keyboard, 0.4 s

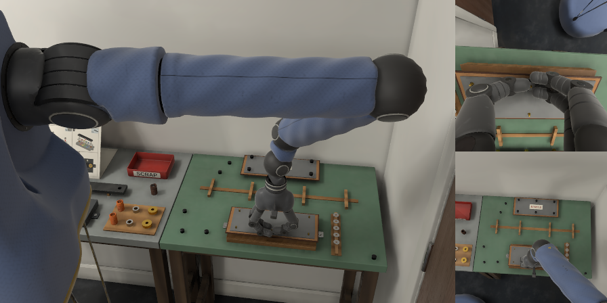R 104 1051 1068, -4 100 1, -98 -4 17, 0, tips 0 -13 158, 15 7 159, -15 12 160. Base. Camera 1909, -2 57 82, 100 3 0

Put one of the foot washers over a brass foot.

> z11 thumb 0 -7 1 index 0 6 0 middle 0 7 0
